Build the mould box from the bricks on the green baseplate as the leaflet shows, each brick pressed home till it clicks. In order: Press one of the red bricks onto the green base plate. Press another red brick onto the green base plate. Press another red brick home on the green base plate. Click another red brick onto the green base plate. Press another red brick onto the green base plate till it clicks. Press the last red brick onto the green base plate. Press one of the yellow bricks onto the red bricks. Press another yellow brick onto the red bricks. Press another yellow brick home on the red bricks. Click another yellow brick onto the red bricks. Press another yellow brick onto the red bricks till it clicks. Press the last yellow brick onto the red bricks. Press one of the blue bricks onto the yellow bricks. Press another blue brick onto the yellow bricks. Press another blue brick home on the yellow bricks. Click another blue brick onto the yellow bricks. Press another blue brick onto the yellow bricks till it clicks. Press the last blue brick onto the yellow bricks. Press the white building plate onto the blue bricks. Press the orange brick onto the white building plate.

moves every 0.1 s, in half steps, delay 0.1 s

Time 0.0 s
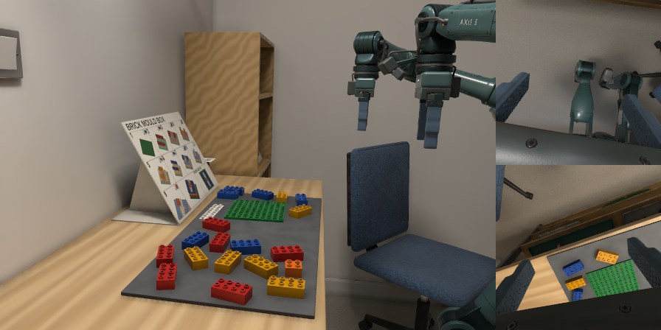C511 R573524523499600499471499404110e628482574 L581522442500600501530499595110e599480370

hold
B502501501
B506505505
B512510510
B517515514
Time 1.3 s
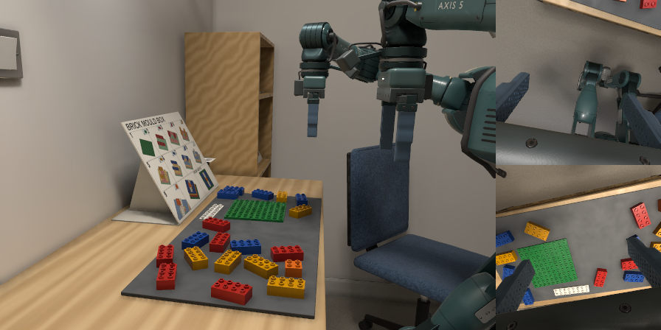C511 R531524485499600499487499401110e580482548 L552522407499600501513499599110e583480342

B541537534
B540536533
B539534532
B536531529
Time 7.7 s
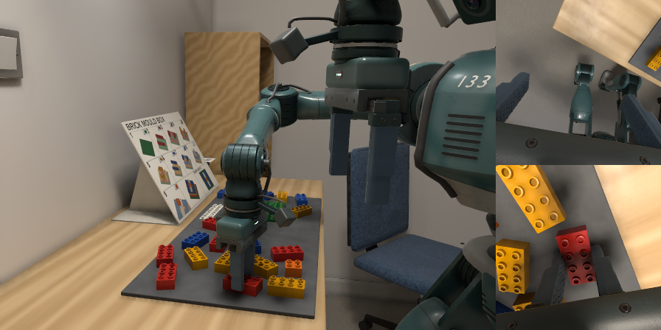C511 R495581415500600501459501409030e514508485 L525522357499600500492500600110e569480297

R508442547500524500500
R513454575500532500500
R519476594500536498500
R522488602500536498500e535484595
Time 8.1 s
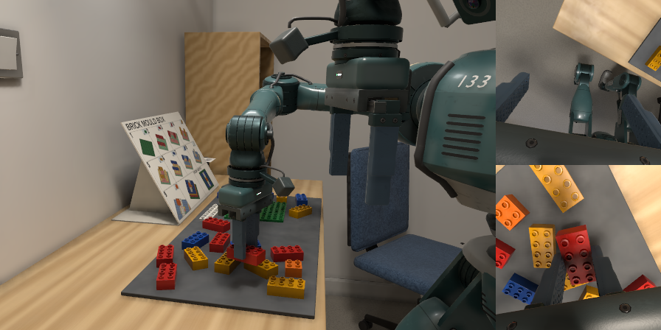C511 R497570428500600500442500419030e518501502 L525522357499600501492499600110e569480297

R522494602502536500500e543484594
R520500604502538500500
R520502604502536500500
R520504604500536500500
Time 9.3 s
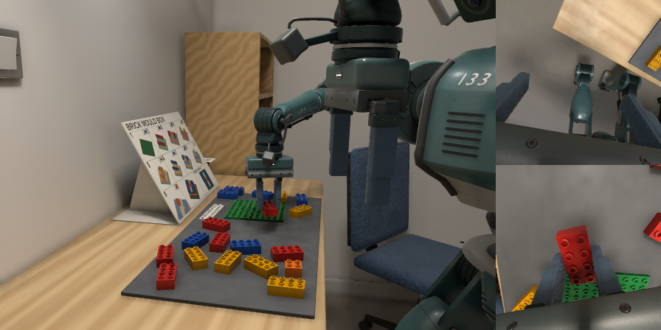C511 R510572495500600499401500487030e560503549 L525522357499600500492499600110e569479297

R518514590502532500500
R514512567502524500500
R509508541500516500500
R503504520
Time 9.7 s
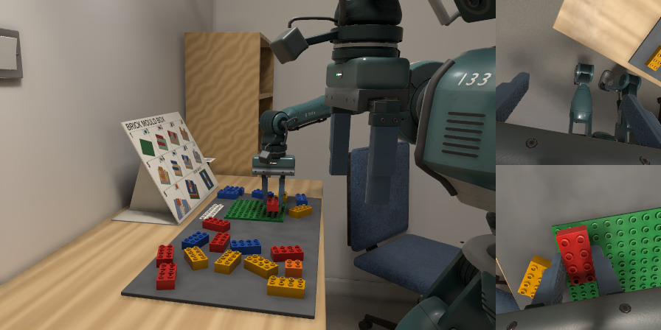C511 R514575514500600500401500511030e575506553 L525522357499600500492499600110e569479297

hold
R500500498502500500500
hold
hold
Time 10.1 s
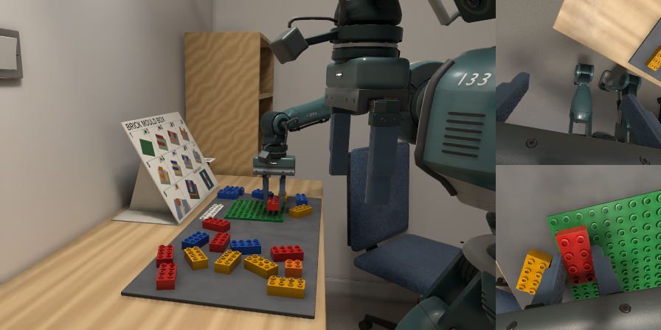C511 R514576516500600500401500515030e577506554 L525522357499600500492499600110e569479297

R498508502498500500500
R497516505498500502500
R499516504
R500514502
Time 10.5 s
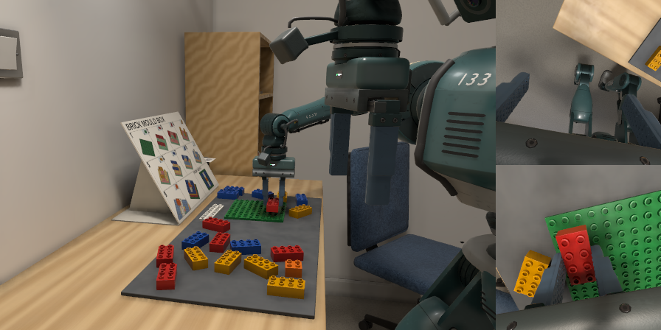C511 R514578517500600500401500515030e577506554 L525522357499600500492500600110e569479297

R500512500
R500512500
R500514500
R500518500
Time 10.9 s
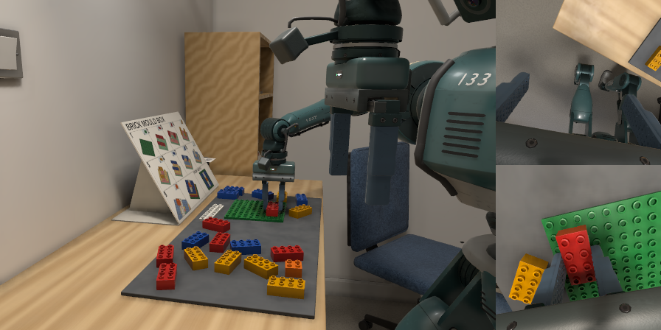C511 R514580517499600500401499515030e577506554 L525522357499600500492499600110e569479297

R500522500498500500500
R500526500
R500528500
R500526500
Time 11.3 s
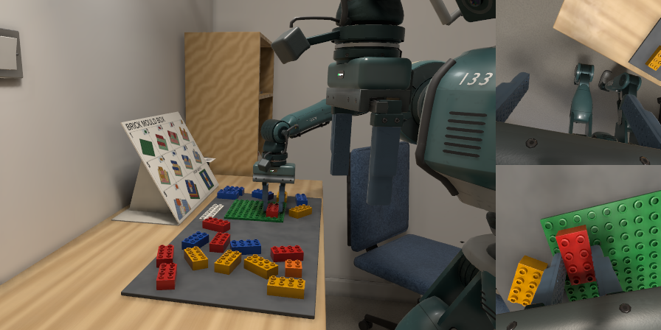C511 R514581517499600500401499515030e576506554 L526522357499600501492499600110e569479297

R500516500
R500506500
R500502500
hold
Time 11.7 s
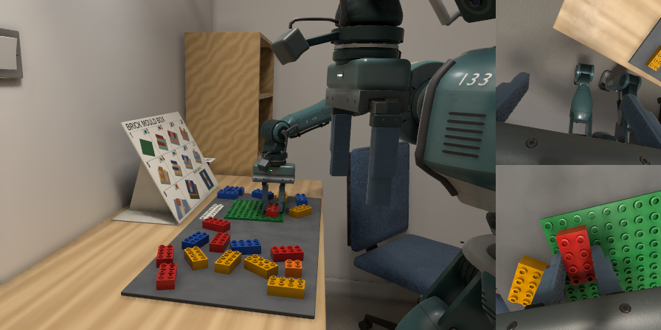C511 R514581517499600500401499515030e576506554 L526522357499600500492499600110e569479297

hold
hold
R500502500500500500510
R500502500500500500509
hold
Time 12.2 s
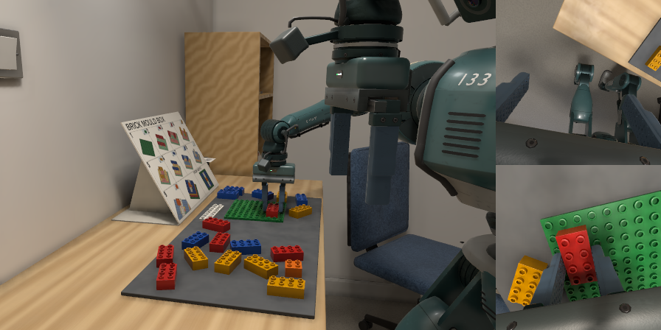C511 R514581517499600500401499515036e576506554 L525522357499600500492499600110e569479297

hold
R500498500
R500488500
R497474496500500498500
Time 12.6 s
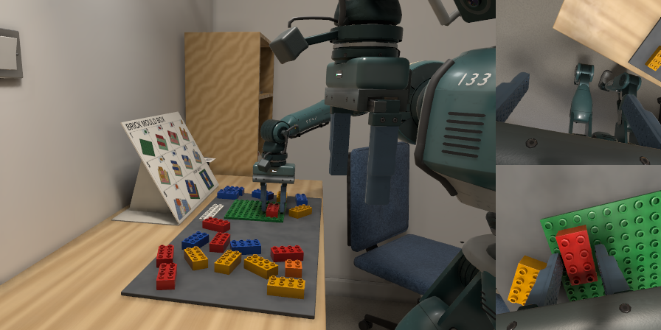C511 R514581517499600500401499515039e576506554 L525522357499600500492500600110e569479297

R488458480
R475450460
R463462439502502500500
R452482425e416482474 Le500500502
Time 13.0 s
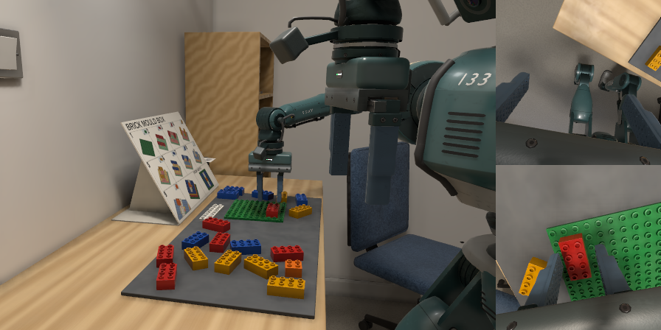C511 R510572511500600500401500515039e573505553 L525522357499600500492500600110e569479297

R449496418500502500500
R449500418
R449508418500502500500
R449512418
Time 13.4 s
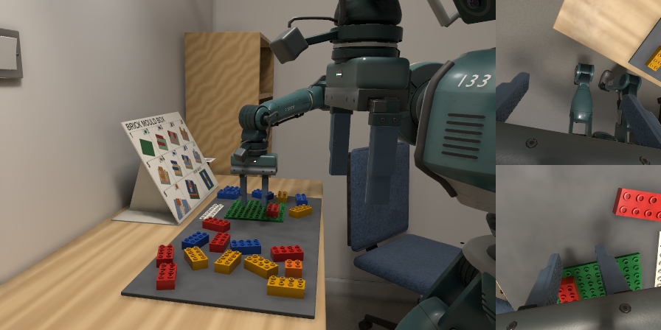C511 R499571492500600501401500517039e554502545 L525522357499600500492500600110e569479297

R449514416498502500500
R451518419e430500439
R454520423500502502500e436502436
R458520432500502502500e447502438
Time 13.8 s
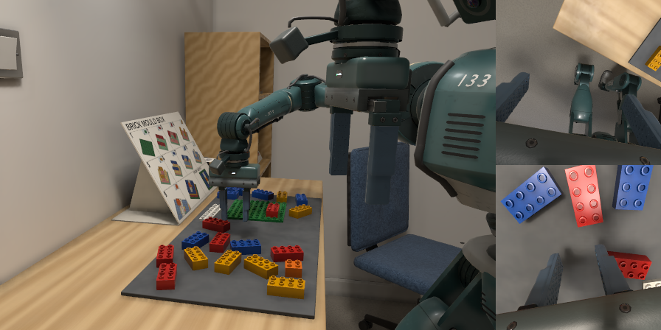C511 R488574474501600500402501518039e536502532 L525522357499600500492500600110e569479297

R469514451e464508456
R480508469e479506471
R492506487
hold
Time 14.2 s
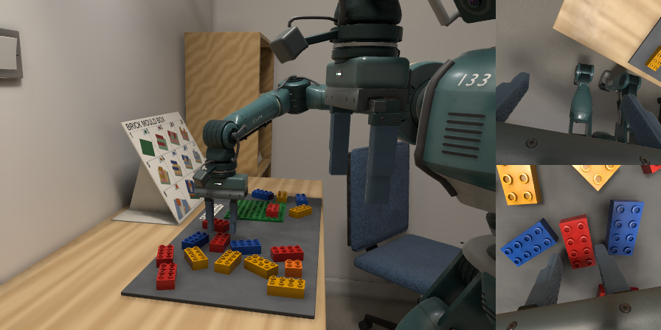C511 R482577464500600500402500519039e527503521 L525522357499600500492500600110e569479297

hold
hold
hold
hold
R500508502
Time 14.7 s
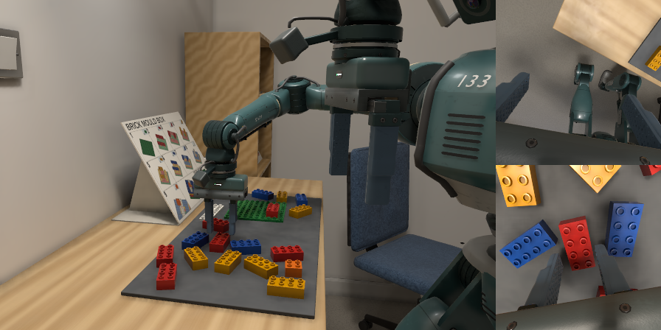C511 R482577464500600500402500519039e527503521 L525522357499600500492499600110e569479297

R501516504
R500520502
R500520500
R500516500
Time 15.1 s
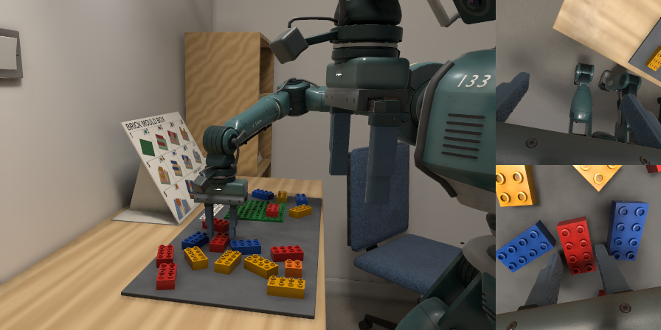C511 R482581464500600500402500519039e527505521 L525522357499600500492500600110e569479297

R500510500
hold
hold
R500500500500502500461
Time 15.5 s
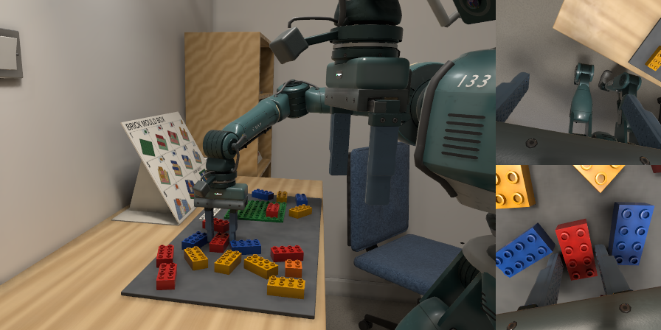C511 R482582464500600500402500519039e526506520 L525522357499600500492500600110e569479297

hold
hold
hold
R500498500
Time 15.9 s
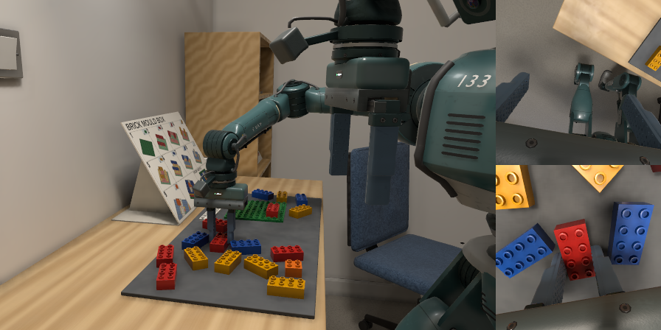C511 R482582464500600500402500520030e526506520 L525522357499600500492500600110e569479297

R500488500
R500472502
R502452514500498500500
R503440530
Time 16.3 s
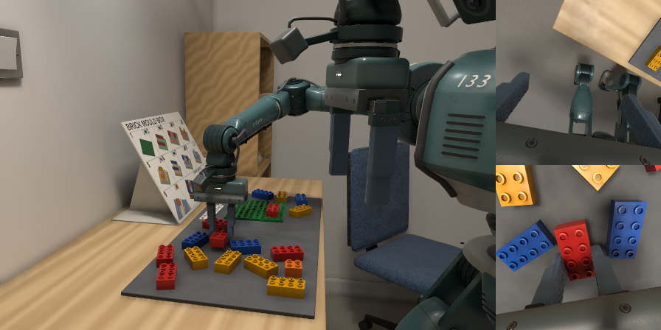C511 R482578465500600500402500520030e527504521 L525522357499600500492499600110e569479297

R508452557
R514472581500498500500
R514492593
R515502595500498500500
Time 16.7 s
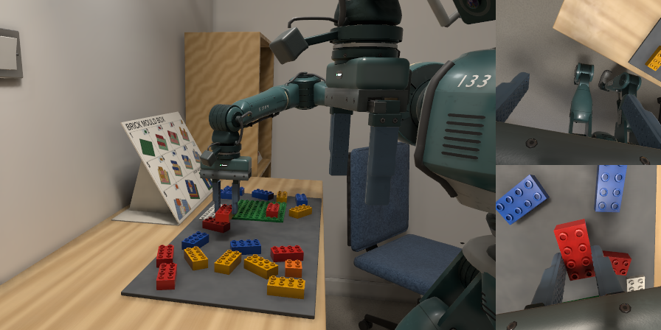C511 R484569479499600500402500518030e535501530 L525522357499600500492499600110e569479297

R515510595502498498500
R515514595502498498500e551500538
R515518595500498500500
R514518593500498500500
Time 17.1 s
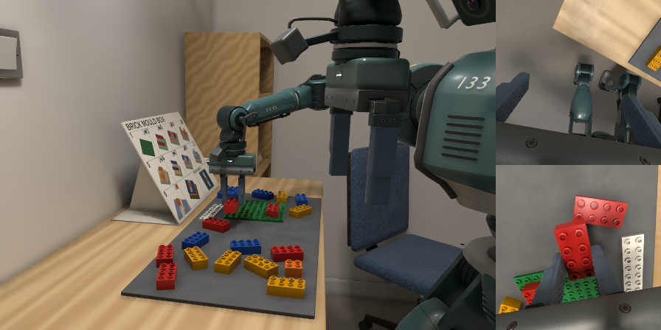C511 R487572500500600500401500517030e546502541 L525522357499600501492499600110e569480297

R516520589500498500500
R513522577
R508518556
R504510534
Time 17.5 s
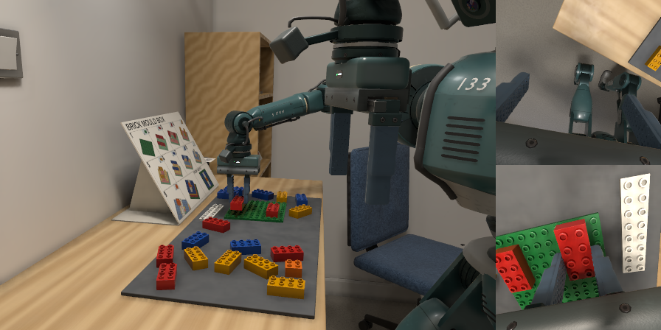C511 R490576519500600500401500516030e557504547 L525522357499600500492499600110e569480297

R503504516502498500500
R501502504
R500502500500500500500
R500500500
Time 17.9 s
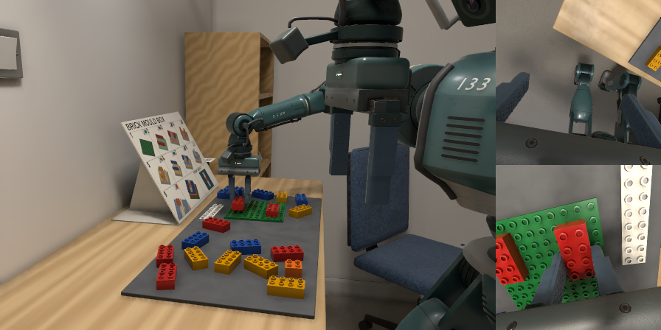C511 R490577522500600500401500515030e559505548 L525522357499600500492499600110e569480297

R500500500
R498508498
R498516498498500502500
R498516500
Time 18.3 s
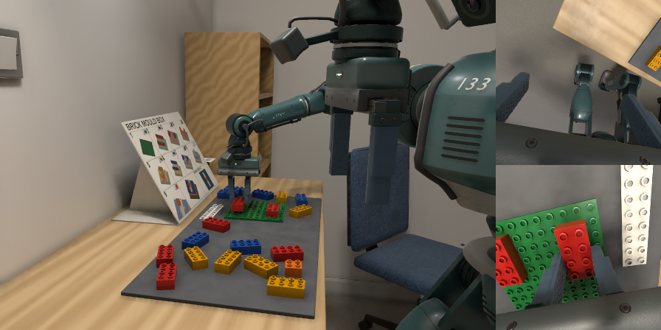C511 R490579522499600500401499515030e559505548 L525522357499600500492499600110e569480297

R500512500
R500514500
R500520500
R500524500
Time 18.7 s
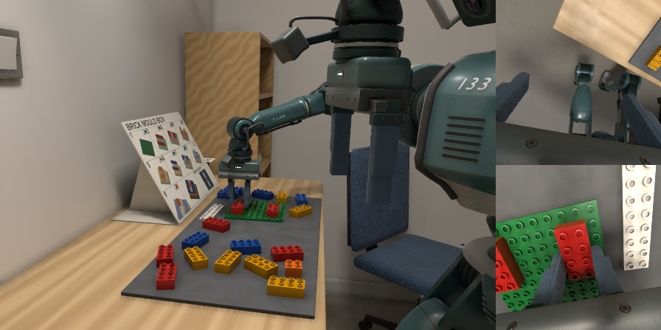C511 R490580522499600500401499515030e558506548 L526522357499600501492499600110e569480297

R500528500
R500530500
hold
R500520500
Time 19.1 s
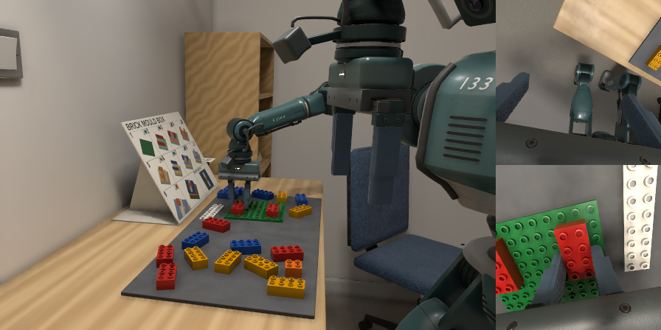C511 R490581522499600500401499515030e558506548 L526522357499600501492499600110e569480297

R500506500
R500504500
hold
hold
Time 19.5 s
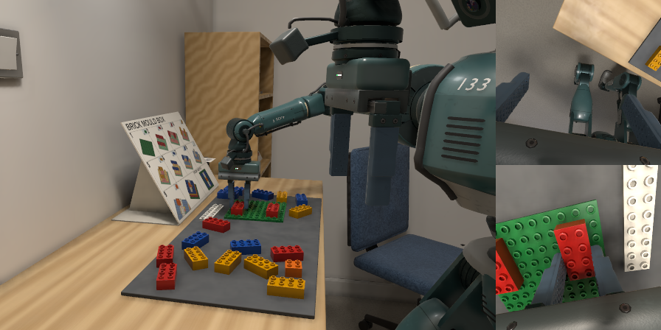C511 R490581522499600500401499515030e558506548 L526522357499600501492499600110e569480297

hold
R500500500500500500500
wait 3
R500500500500500500512
hold
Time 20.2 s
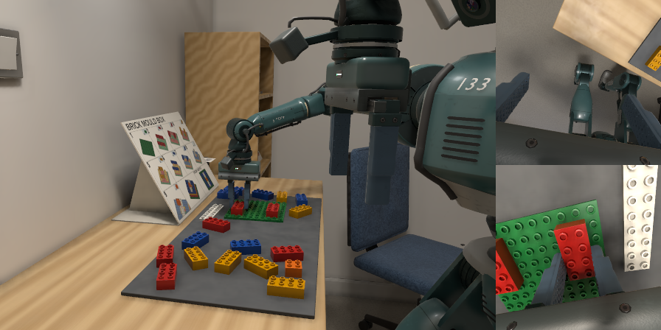C511 R490581522499600500401499515031e558506548 L525522357499600500492499600110e569480297

hold
hold
hold
R500490500
R499474496500500498500
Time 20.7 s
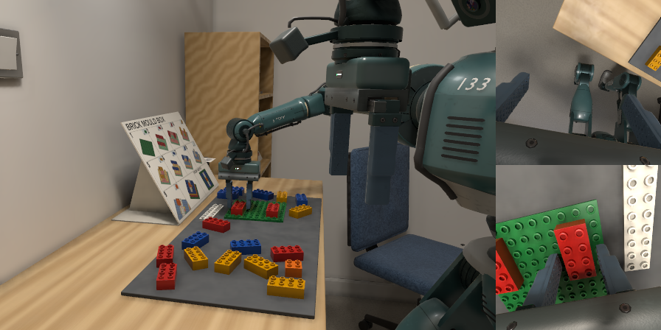C511 R490581522499600500401499515042e558506548 L525522357499600500492499600110e569480297

R487464470500496498500
R471464438500492498500
R461470415500490500500
R457480404500490500500
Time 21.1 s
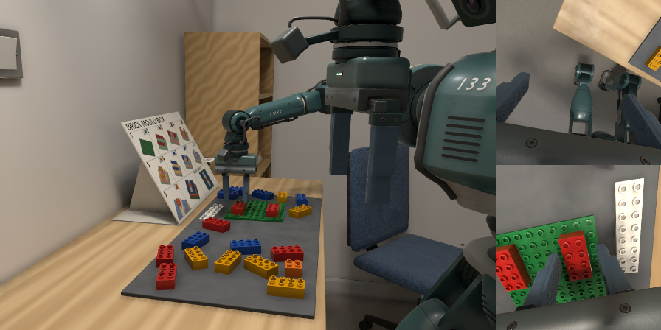C511 R487574515500600500401500512042e554504546 L525522357499600500492500600110e569480297

R454488400500490500500
R452494401500490500500e427488440
R454496400500490500500
R454498400500490500500
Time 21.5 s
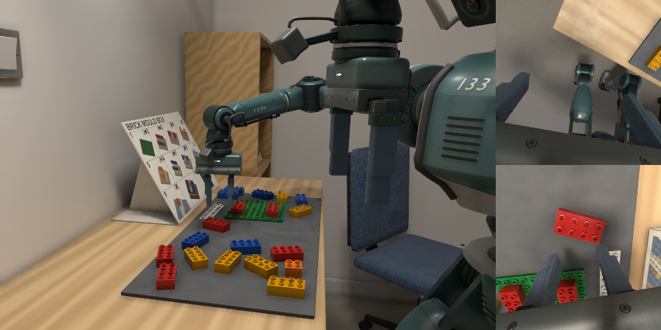C511 R477571493500600500400500504042e538502534 L525522357499600500492500600110e569480298

R454502402500490500500
R454504402498490502500
R454508400498490502500
R454512402500490502500
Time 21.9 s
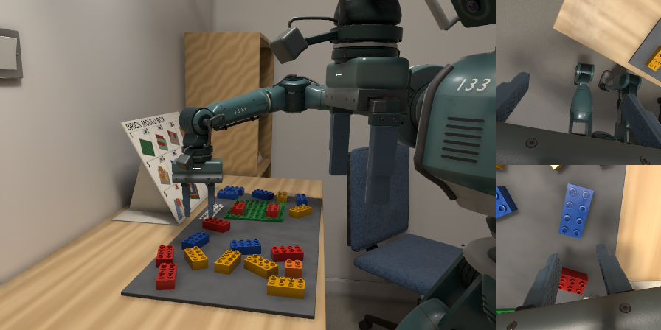C511 R467571471501600500400501496042e525503517 L525522357499600500492500600110e569480298

R455516406500490500500
R458522412500490500500
R468522431500492502500
R480518457500494502500
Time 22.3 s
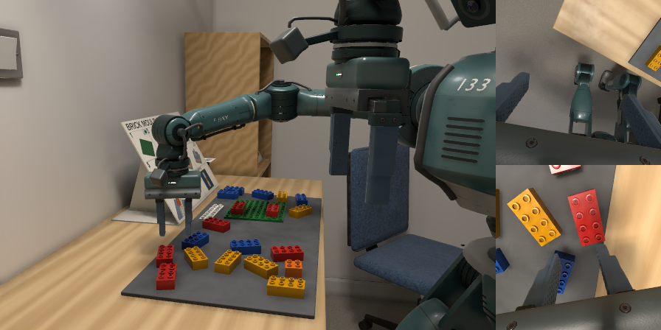C511 R458574450501600500401501489042e515507495 L525522357499600500492500600110e569480298

R491512481
hold
hold
R498508500
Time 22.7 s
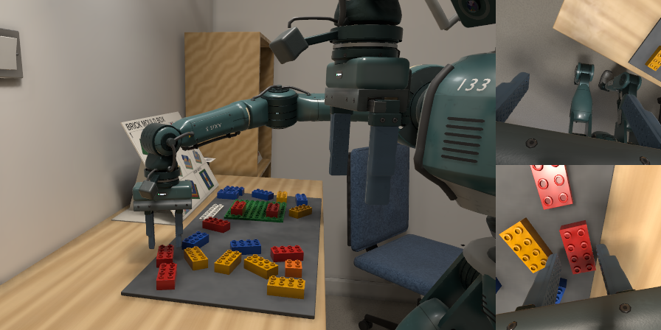C511 R455577444500600500401501486042e514509488 L525522357499600500492500600110e569480298

R496516501
R498520500
R500520502
R500516502
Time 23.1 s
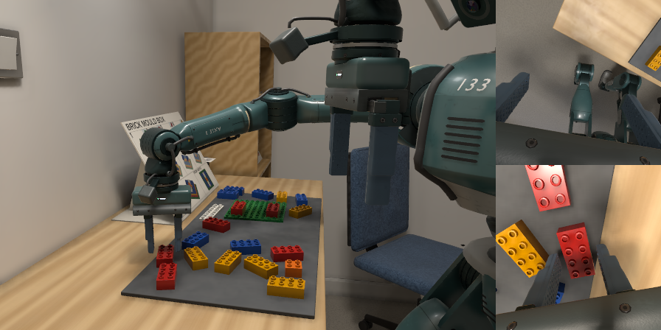C511 R454580444500600500401500486042e514511487 L525522357499600500492499600110e569480298

R500510500
hold
R500502500
R500500500498500500460
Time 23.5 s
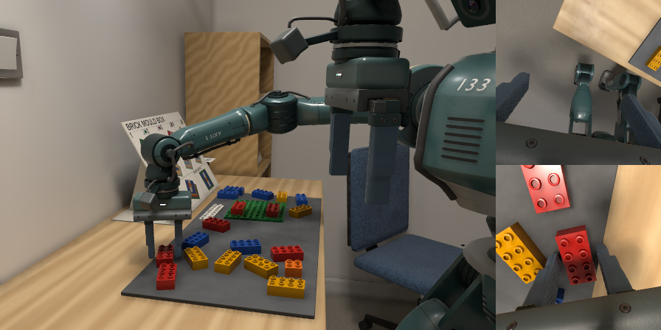C511 R455582444500600500401500486042e514512487 L525522357499600500492499600110e569480298

R500500500498500500460
R500500500500500500462
hold
R500498500
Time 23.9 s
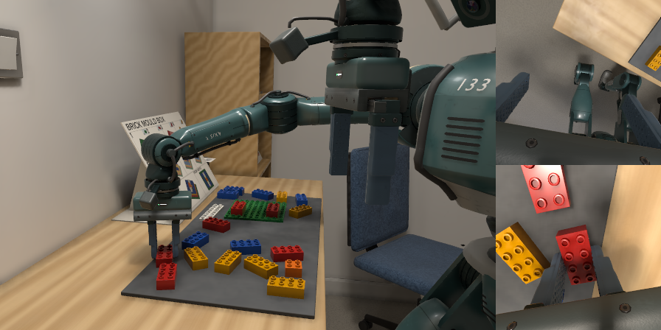C511 R454582444500600500401500486031e514512487 L525522357499600500492499600110e569480298

R500486500
R501472504
R507456519500502500500
R517450540500504500500
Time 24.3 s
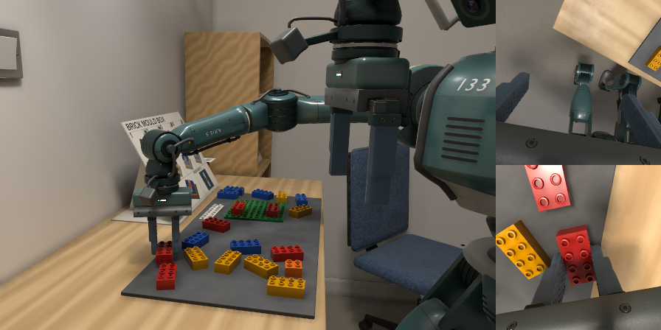C511 R455579444500600500401500486030e514510488 L525522357499600500492499600110e569480298

R528464566500506500500
R535484585500508498500e528476589
R539494595500508498500
R541496594500508498500
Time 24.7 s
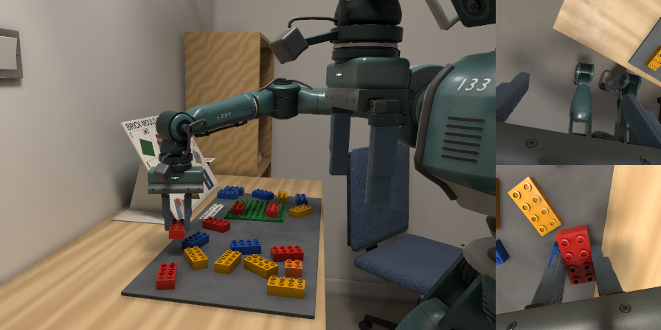C511 R460572458500600500400500491030e518504504 L525522357499600501492499600110e569480297

R541498594500508500500
R541498596502508500500
R541500596502510498500
R539500595500510498500
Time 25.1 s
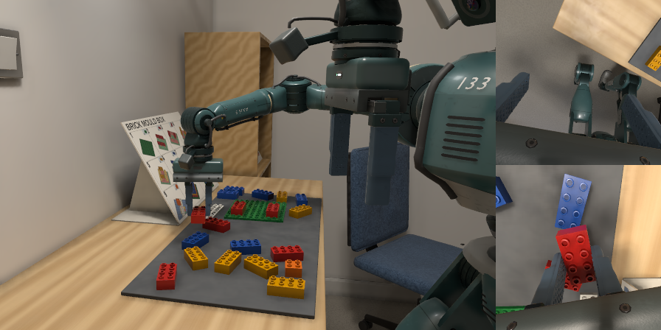C511 R469571479499600500400499497030e529503523 L525522357499600501492499600110e569480297

R539500595500508500500
R539500595500508500500
R539502593500508498500
R541502594500508498500
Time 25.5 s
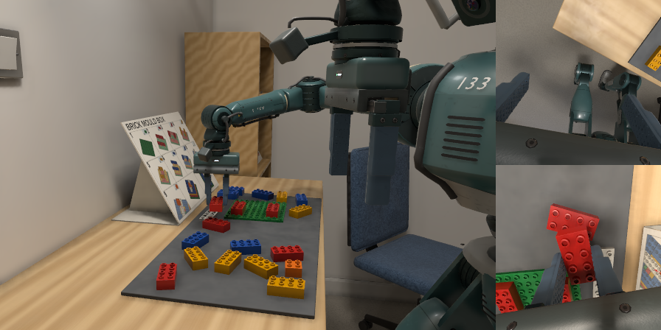C511 R478571500499600500400499504030e542503538 L525522357499600501492499600110e569480297

R541504594500508500500
R539504595502510500500
R538506591502510500500
R535508581500508500500
